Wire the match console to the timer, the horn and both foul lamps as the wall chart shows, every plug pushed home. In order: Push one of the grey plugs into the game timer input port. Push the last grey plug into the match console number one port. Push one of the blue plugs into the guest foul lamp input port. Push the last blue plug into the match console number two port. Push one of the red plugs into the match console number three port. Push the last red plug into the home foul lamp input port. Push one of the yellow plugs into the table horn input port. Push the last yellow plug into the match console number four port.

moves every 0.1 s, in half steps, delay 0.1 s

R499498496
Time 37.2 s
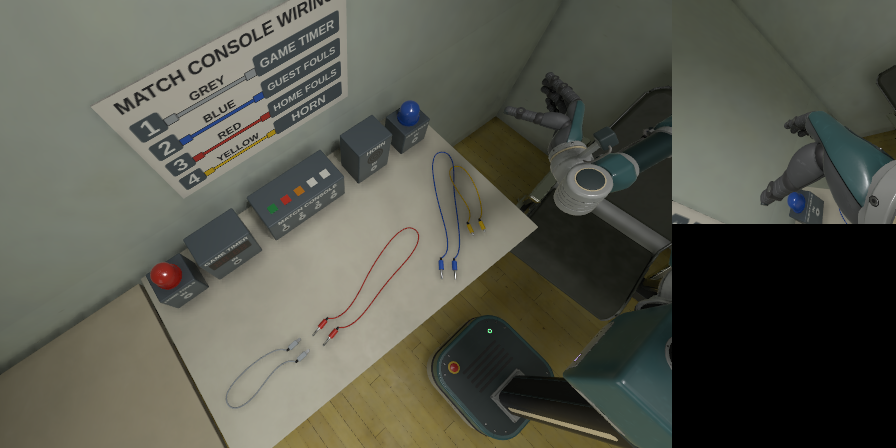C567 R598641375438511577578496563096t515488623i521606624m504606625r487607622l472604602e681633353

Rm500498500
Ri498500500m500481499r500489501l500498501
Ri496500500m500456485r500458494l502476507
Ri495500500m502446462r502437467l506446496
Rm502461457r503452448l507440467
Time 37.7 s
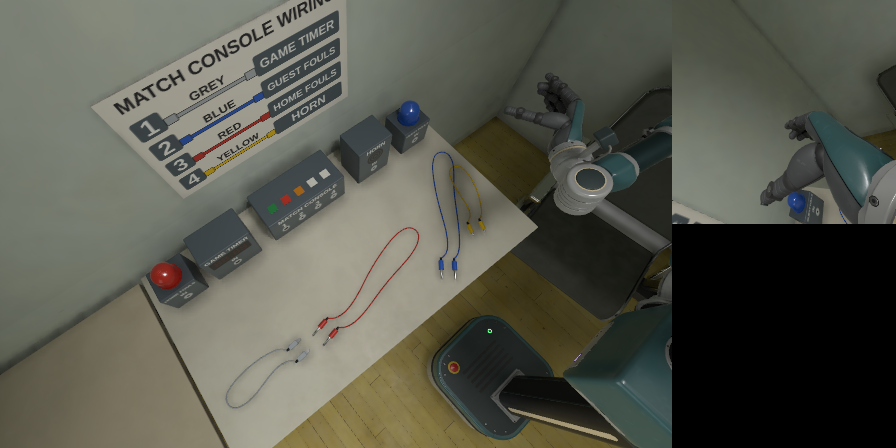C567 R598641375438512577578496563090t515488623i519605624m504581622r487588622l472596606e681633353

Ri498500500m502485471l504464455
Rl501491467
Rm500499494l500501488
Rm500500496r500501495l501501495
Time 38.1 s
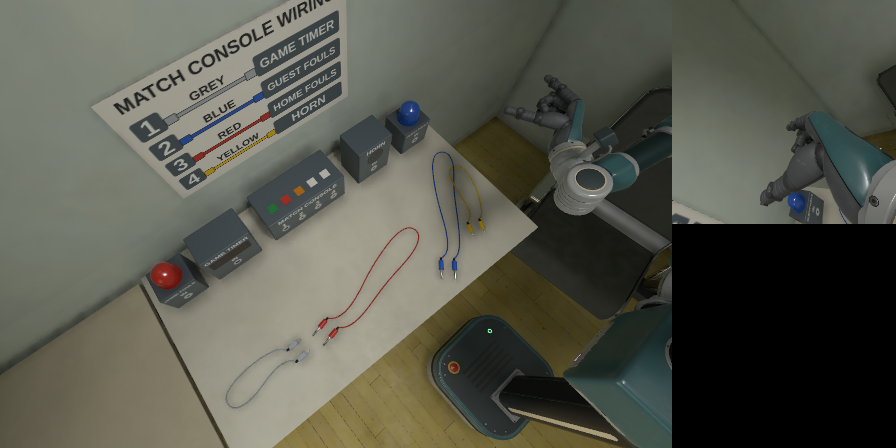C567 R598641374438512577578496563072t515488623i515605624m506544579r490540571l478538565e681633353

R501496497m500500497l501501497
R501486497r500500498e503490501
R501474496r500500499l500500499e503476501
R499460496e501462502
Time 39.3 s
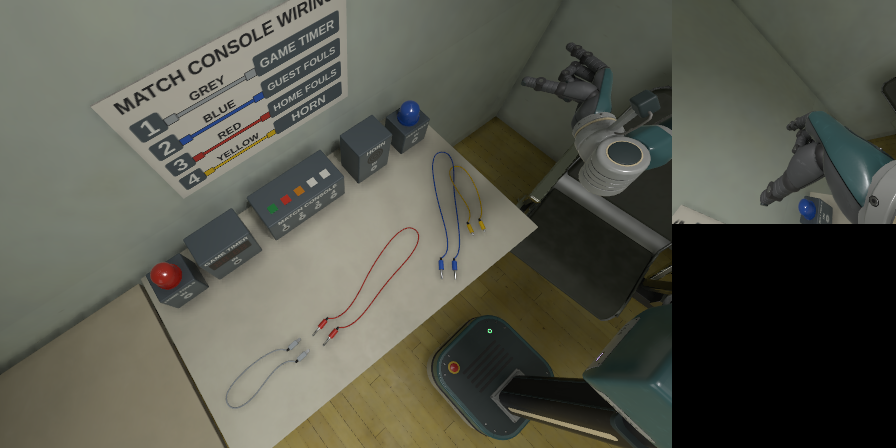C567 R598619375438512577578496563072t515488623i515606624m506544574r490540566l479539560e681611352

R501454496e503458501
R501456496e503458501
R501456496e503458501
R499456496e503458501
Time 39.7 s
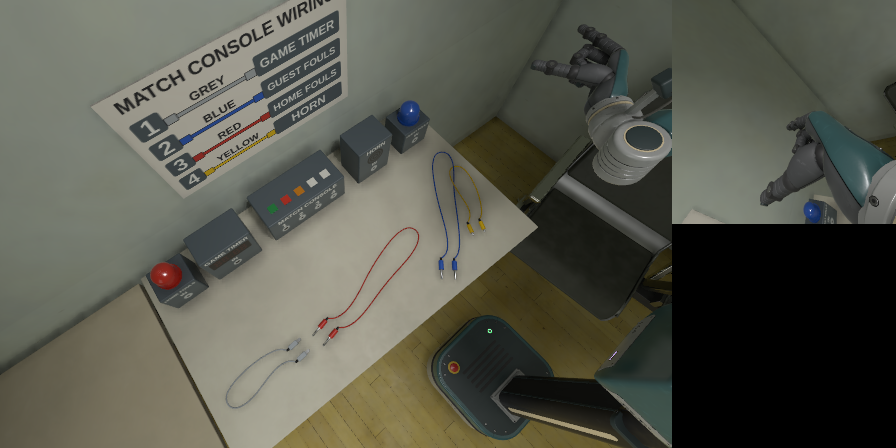C567 R598612374438512577578496563072t515488623i515606624m506544574r490540566l479539560e681605352

R499456496e503458501
R499456496e503458501
R499460496e501460502
R501472496e501466504
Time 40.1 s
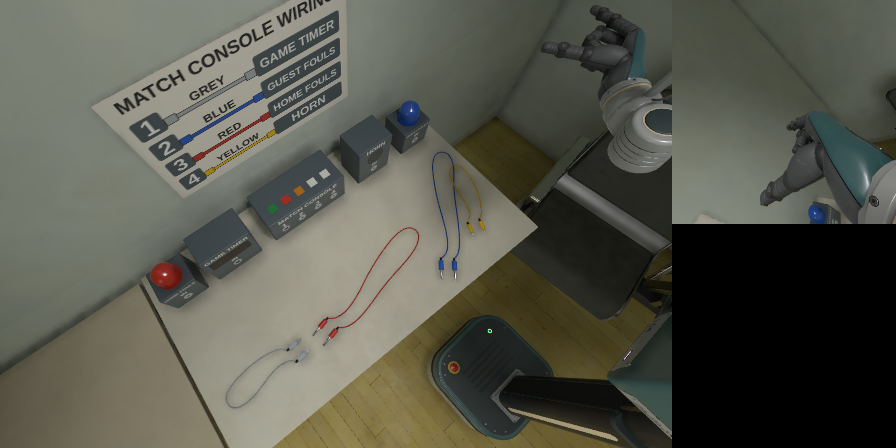C567 R598603375438512577578496563072t515488623i515606624m506544574r490540566l479539560e681596352

R501486496
hold
hold
hold
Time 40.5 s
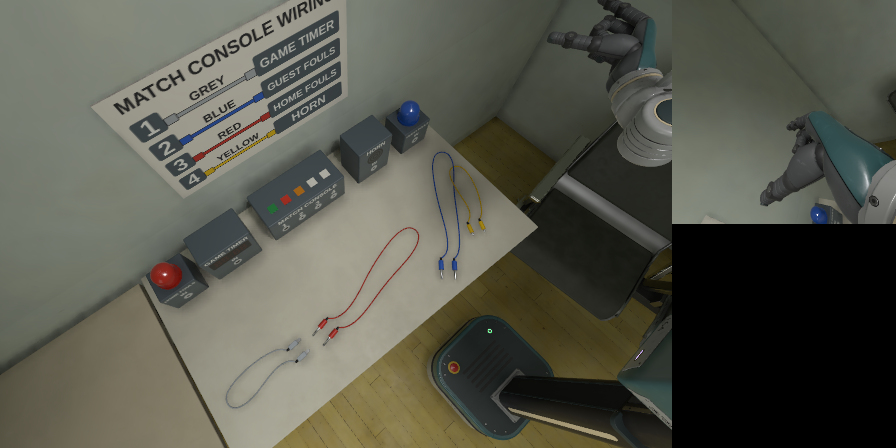C567 R598599374438512577578496563072t515488623i515606624m506544574r490540566l479539560e681591353

hold
hold
R499498496 B501501501
B504505505
B508511511
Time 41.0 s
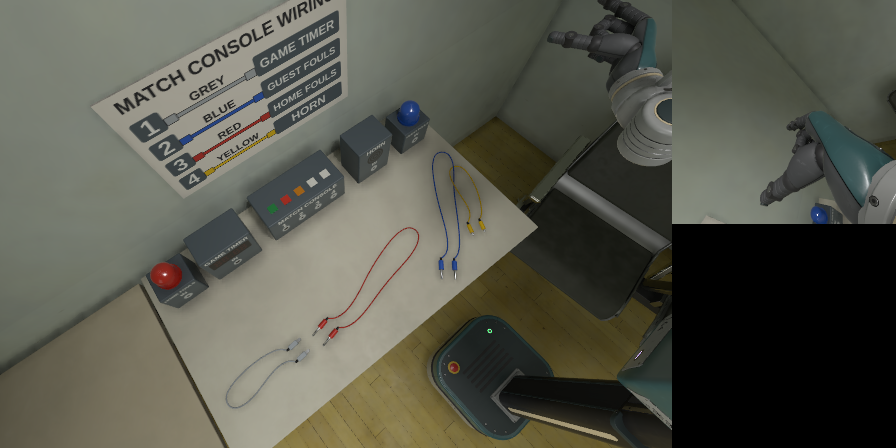C567 R598599374438511577578496563072t515488623i515606624m506544574r490540566l479539560e681591353

B514519519
B519527526
B524534533
B528540539
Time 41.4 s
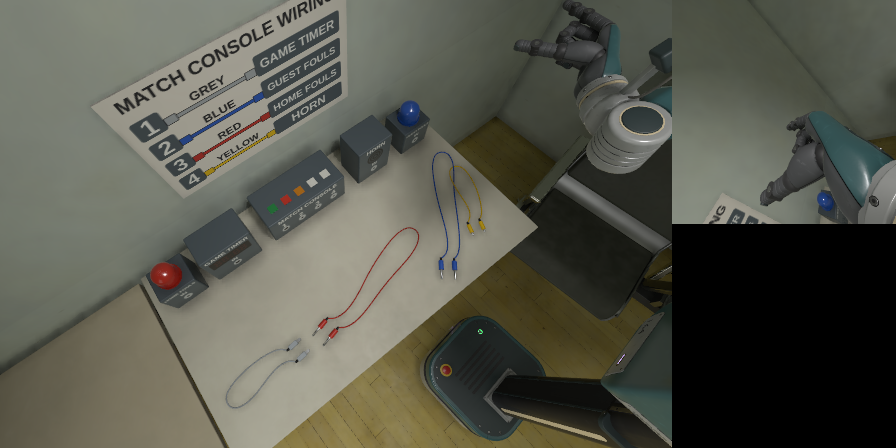C567 R581599370433512574574496567072t515488623i515606624m506544574r490540566l479539560e666591353

B532545545
B535550549
B537554553
B539558556
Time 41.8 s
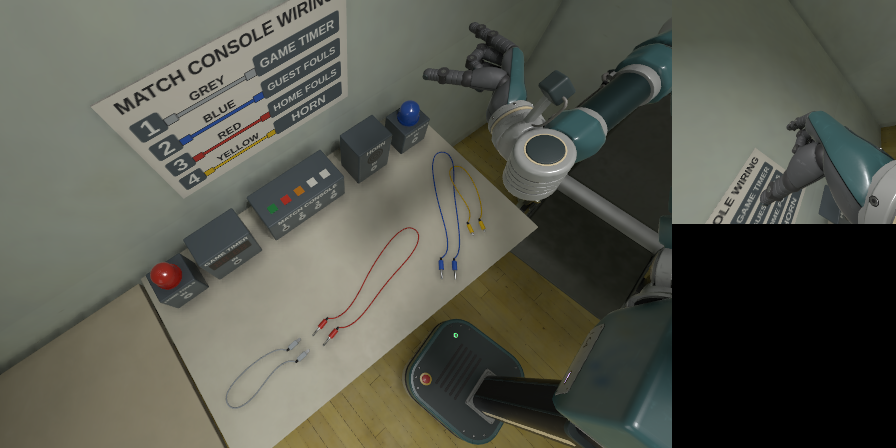C567 R542599358425512565565496576072t515488623i515606624m506544574r490540566l479539560e632591352

B540561559
B542563561
B542564562
B543563562
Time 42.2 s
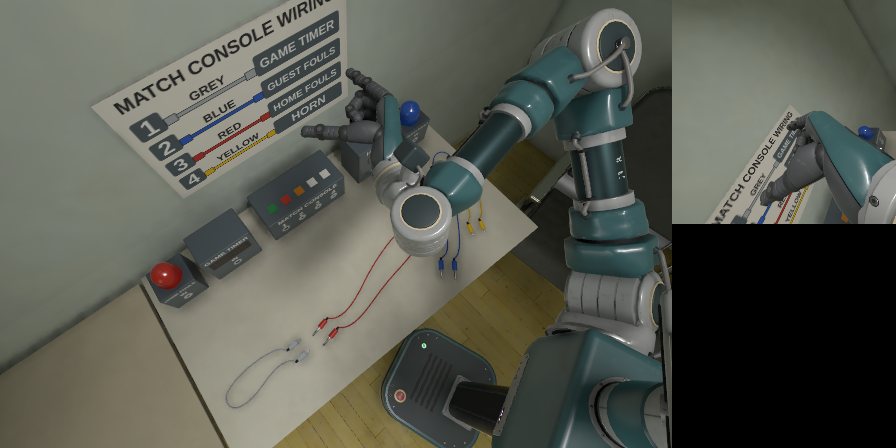C567 R495599333415512551551496586072t515488623i515606624m506544574r490540566l479539560e586591343

B542562561
B541560559
B539558556
B536554552
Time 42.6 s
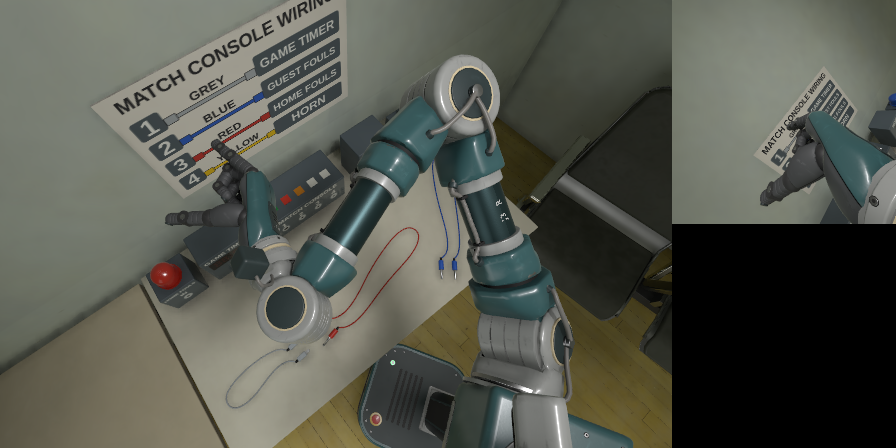C567 R451599302408512536536496593072t515488623i515606624m506544574r490540566l479539560e539591326

B534550548
B530544543
B527538538
B523532532
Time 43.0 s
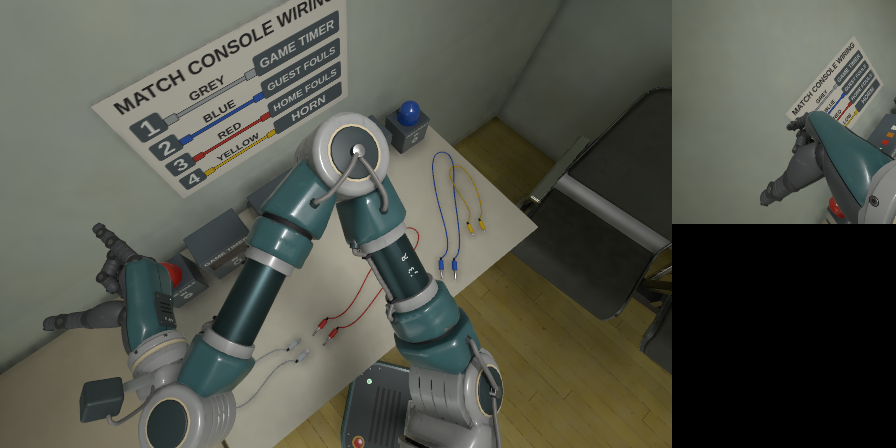C567 R422599271404512524523496597072t515488623i515606624m506544574r490540566l479539560e504591307

B519525525
B513518518
B508511511
hold
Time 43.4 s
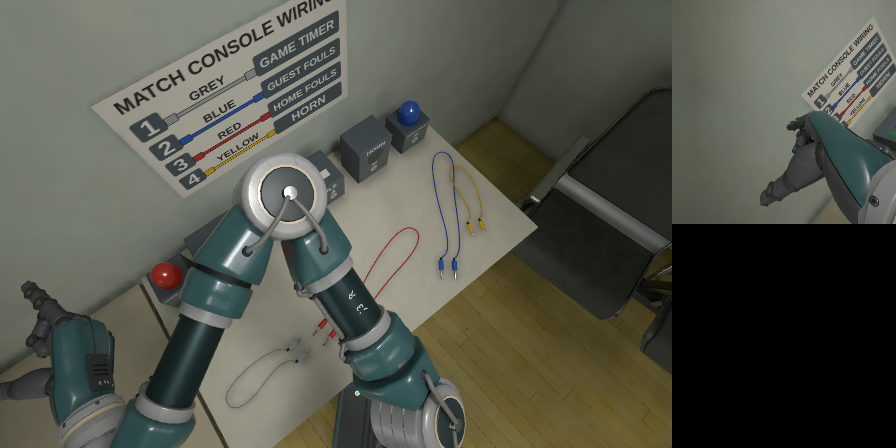C567 R408599255402512517517496598072t515488623i515606624m506544574r490540566l479539560e487591294

hold
hold
hold
hold
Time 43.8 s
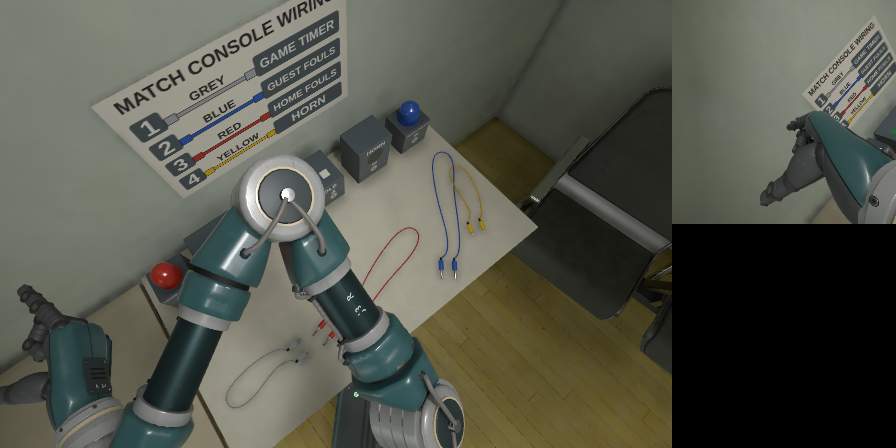C567 R409599255402511517517496599072t515488623i515606624m506544574r490540566l479539560e485591293

R503516491498508494500t500501500i500499500e503472482
R512534492494516487500t500506502i500494502e508444461
R522556491489526480500t500511501i500489501e504426435
R527572491487536473500t500515501i500485501e491430423
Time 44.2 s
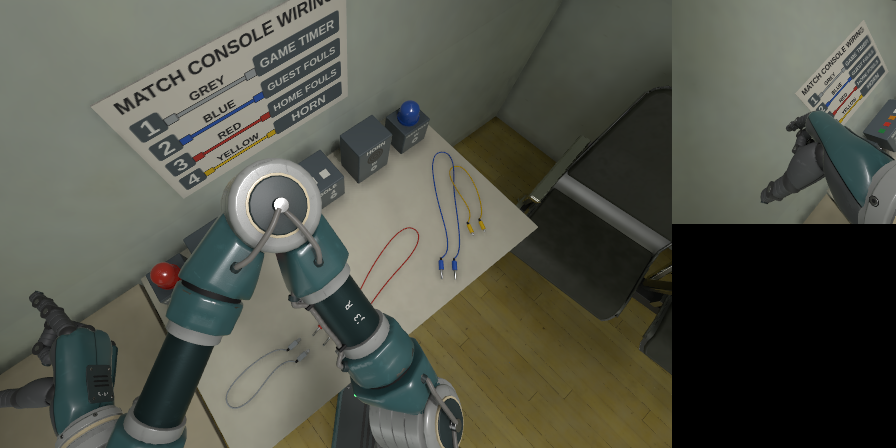C567 R410606254405520525526498597062t515494625i515599626m506544574r490540566l479539560e485582285

R529588492485544467500i500489500e476446415
R529596492482548464500t500510500i500489500e463468420
R529604492480548465500t500511500i500488500e456490430
R532606494478550465500t500511500i500489500e454498433
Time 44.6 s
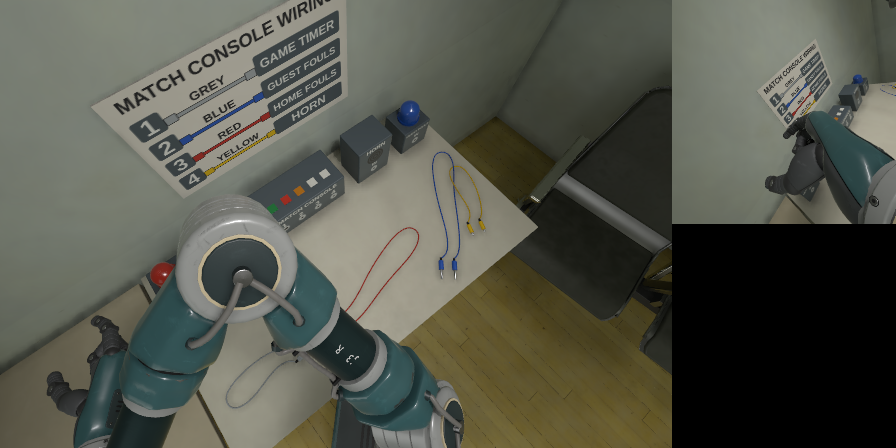C567 R415623254421541546551500586042t515507625i515584626m506544574r490540566l479539560e481575272

R532612496477552470500t500510500i500488500e453506435
R534614495475554475500t500509500i500489500e446528459
R534616493474554479500t500509500i500494500e441556488
R533618497473554482500t500501499i500496499e442572511
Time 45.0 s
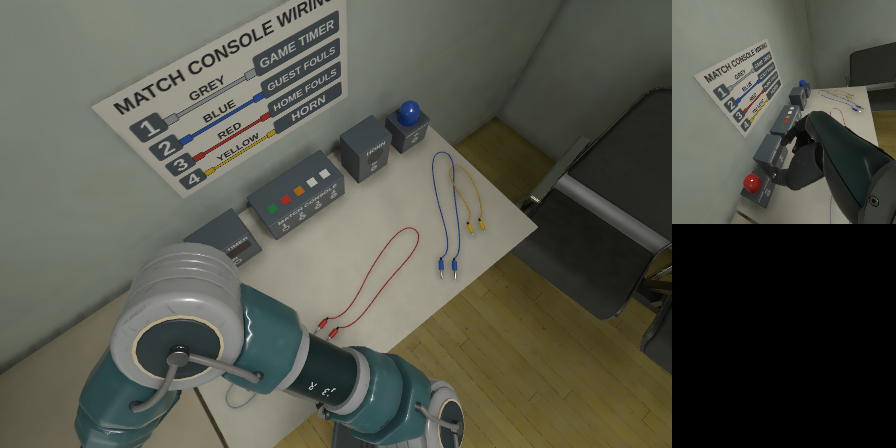C567 R423647254451562561578500563021t515520625i515569626m506544574r490540566l479539560e471576260

R534620499474554485500t501512497i502485496m500500498r500500498l500500498e449578517
R535620499477554489500t500504500i500499500m501500500r499500500l500501500e454580521
R535620497480554492500t500508499i500495499m500500499r500500499l500500499e460592530
R535622497484556495500t499497501i498507502m500500501r500500501l500500501e465594535
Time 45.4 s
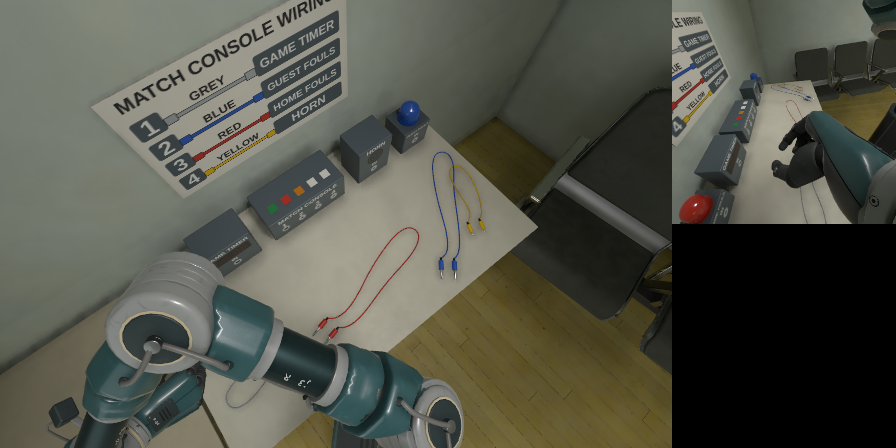C567 R431675254485577562597499524009t516529624i516563624m507544574r490540565l479539559e458596264

R535622499487556498500t500498501i499504501
R535622499490556501500
R535622499492554503500t500499500e490600539
R537622498494554502500e499612547
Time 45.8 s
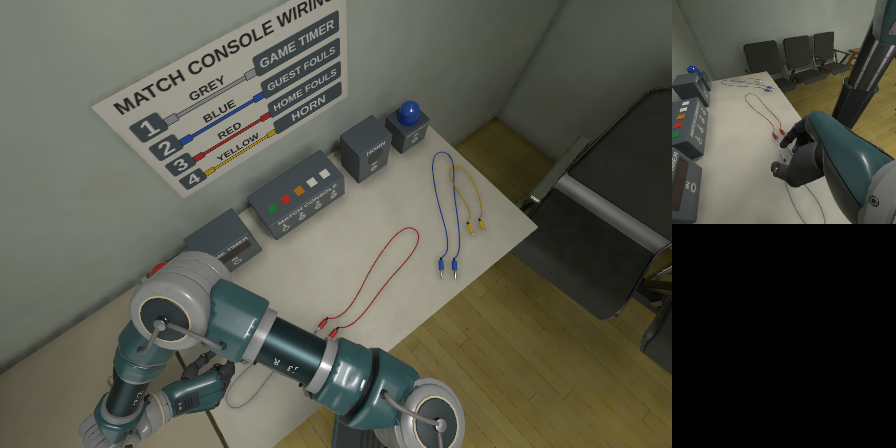C567 R437697254507581558599499490013t515527625i515566625m506544574r490540566l478539560e454609268

R537624498498554501500e507618546
R535622499502554499500
R534618499504552499500e519616532
R533610497504550499500e527612531
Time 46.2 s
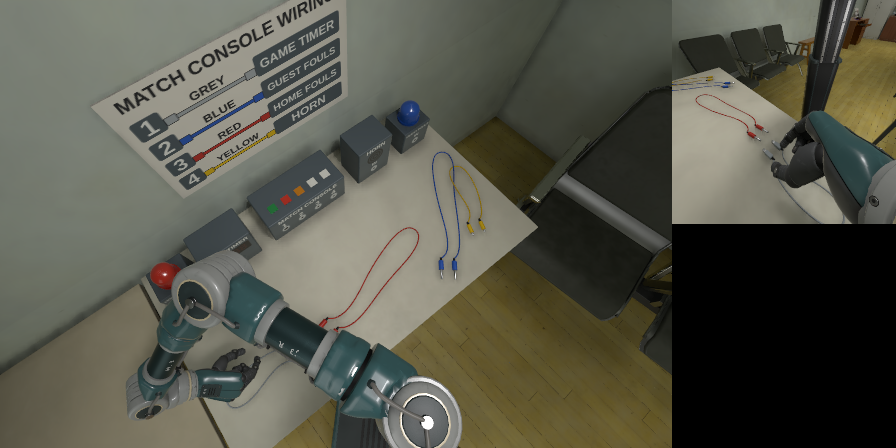C567 R445722254528581552588499453014t515526624i515566625m506544574r490540566l478539560e455632276

R532598500504544499500
R525580500504536501500
R518560498504526501500
R514542497503518501500
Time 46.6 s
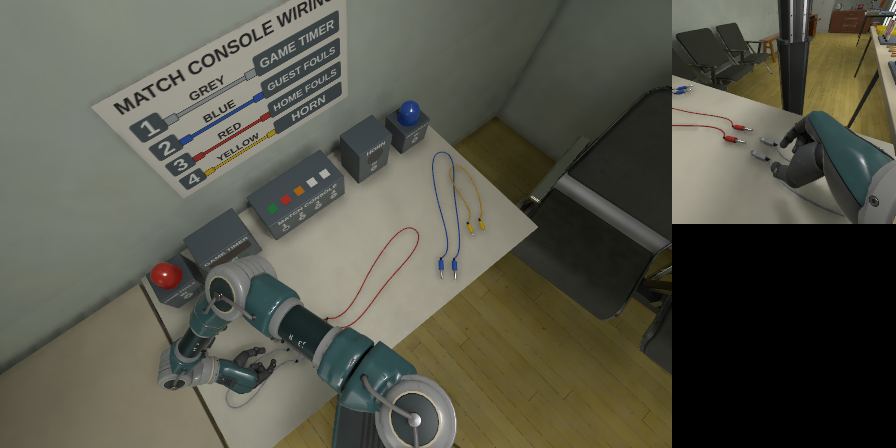C567 R451740254543579543571500430014t515526624i515566625m506544574r490540566l478539560e459650280

R508522499500510500500
hold
hold
hold
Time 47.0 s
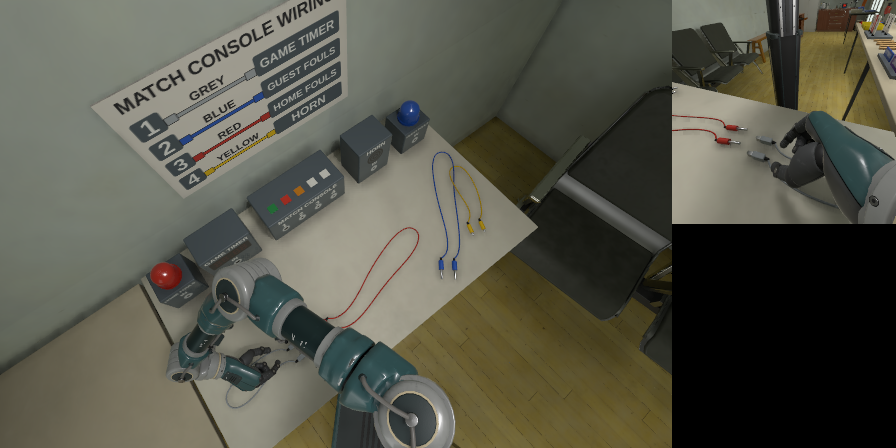C567 R452745254546579541566500425014t515526624i515566625m506544574r490540566l478539560e461654281

hold
hold
hold
R503498497
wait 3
R516510509501502502500e516510516
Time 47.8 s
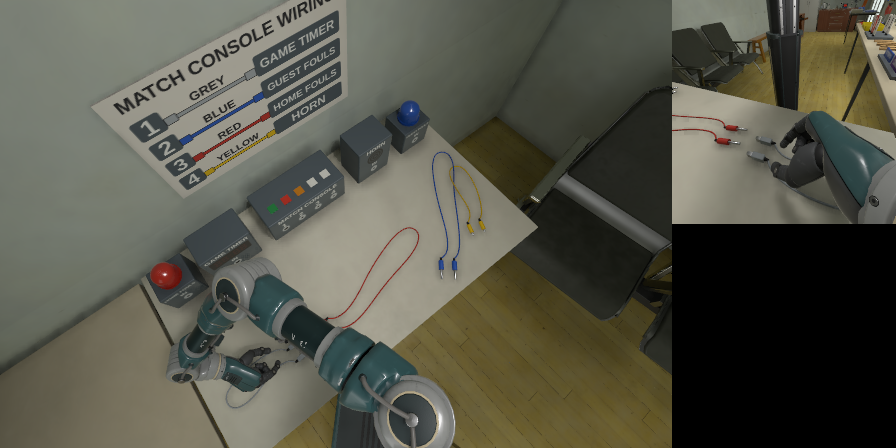C567 R452745253546579541567500425014t515526624i515566625m506544574r490540566l478539560e461654281

R530522520499504504500e532520532
R542534532496506506500
R545538534494506506500
R536538526
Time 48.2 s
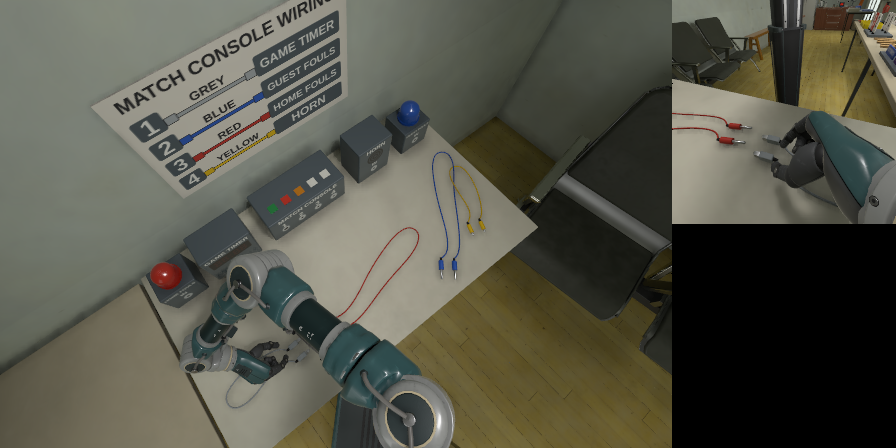C567 R458750258545581538564500423014t515526624i515566625m506544574r490540566l478539560e466656286

R524532515
R510520505
hold
hold
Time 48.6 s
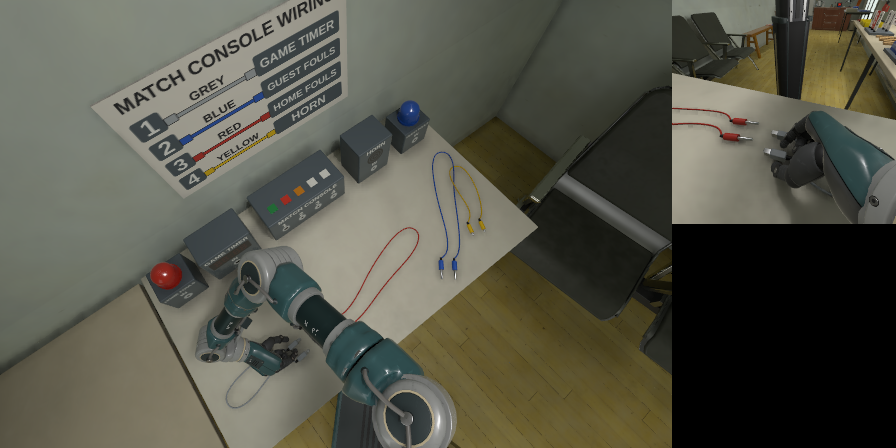C567 R462755261545582537564500423014t515526624i515566625m506544574r490540566l478539560e469659289

hold
R501500497
R503502497
R503504497
R501504497
R502506499
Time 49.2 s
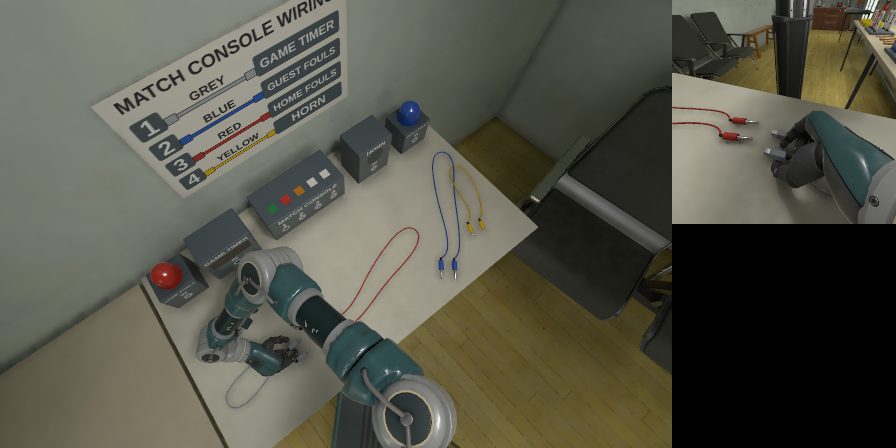C567 R462756261545582537564500423014t515526624i515566625m506544574r490540566l478539560e469660288

R501506497
R501506497
R501504497
R502504499
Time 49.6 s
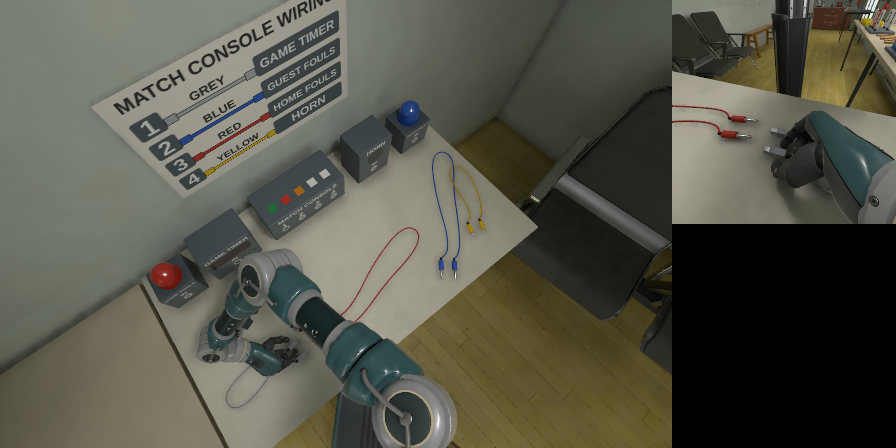C567 R462757261545582537564500423014t515526624i515566625m506544574r490540566l478539560e469661288

R502506499i500501500
R502498499
Ri499501500
hold
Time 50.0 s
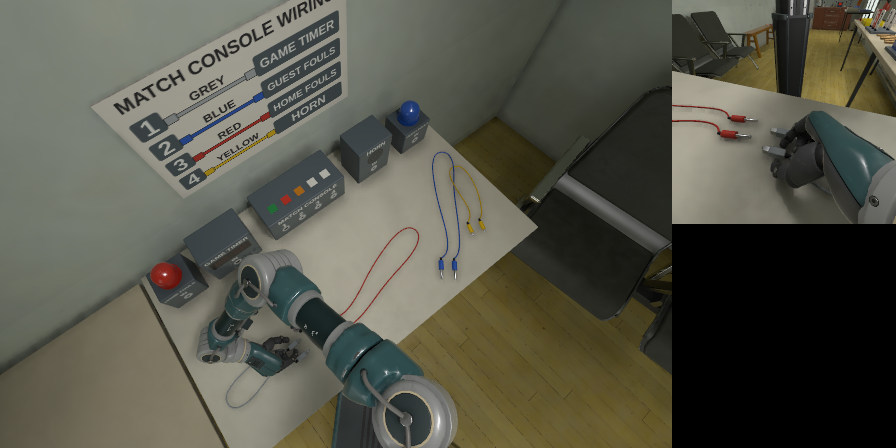C567 R462757261545582537564500423014t516526624i515567625m506544574r490540566l478539560e469661288

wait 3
R504500499
hold
Rt500503500i501496500
Rt500504500
R501502497i500495500
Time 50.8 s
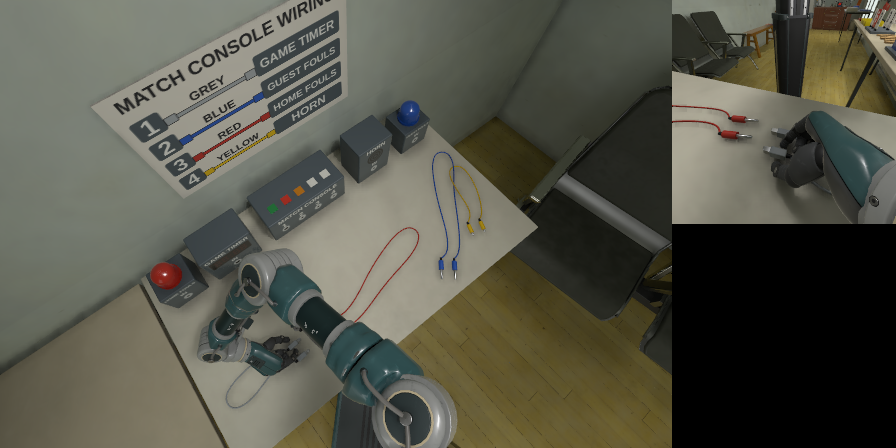C567 R462757261545582537564500423012t516528624i515565625m506544574r490540566l478539560e469661288

Rt499504500i500495500
R501500497i500495500
Rt499504500i500495500
Rt499504500i500495500
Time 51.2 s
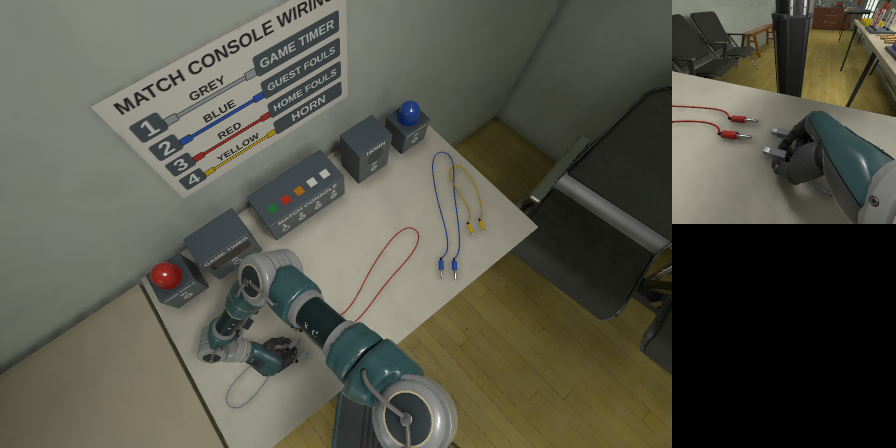C567 R462757261545582537564500423005t516531624i516559626m506544574r490540566l478539560e469661288

Rt499504500i501494500
Rt499503499i500496499
Rt500507498i502492497m500500498r500500498l501500498
Rt500511496i502489495m500500497r500500497
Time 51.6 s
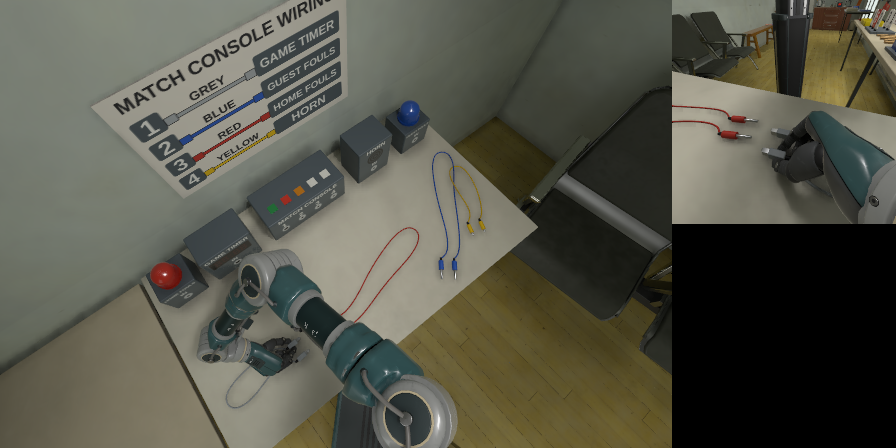C567 R462757261545582537564500423003t516533625i516557626m506544574r490540565l479539559e469661288

Rt500512496m500500497r500500497l501500497
Rt500513496i502488496m500500497r500500497
R502486499t500515495i502486495m500500497r500500497l501500497
R500466500500498500500i502485495m500500497r500500497
